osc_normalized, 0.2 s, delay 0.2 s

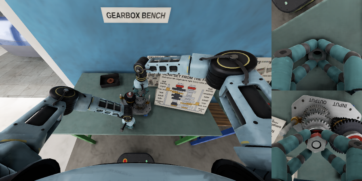R 502 -30 233, 0 0 -100, -15 99 0, 16, tips 20 -17 131, 19 15 130, -19 15 130, -19 -17 130. L 358 50 15, 0 0 -100, 48 88 0, 0, tips 19 8 129, 19 -6 130, -19 -7 130, -19 8 131. Base. Head 0 52. Camera 130 1 728, 62 0 -78, 0 -100 0

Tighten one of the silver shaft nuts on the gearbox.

[-0.004, 0.003, 0.000, -0.001, 0.003, 0.643, 0.51, -0.001, 0.011, -0.005, 0.000, -0.016, -0.003, 0.000, -0.006, -0.004, 0.000, 0.006, -0.005, 0.000, 0.000, 0.000, 0.000, 0.000, 0.000, 1.00, 0.000, 0.000, 0.000, 0.000, 0.000, 0.000, 0.000, 0.000, 0.000, 0.000, 0.000, 0.000, 0.000, 0.000, 0.000, 0.000, 0.000]
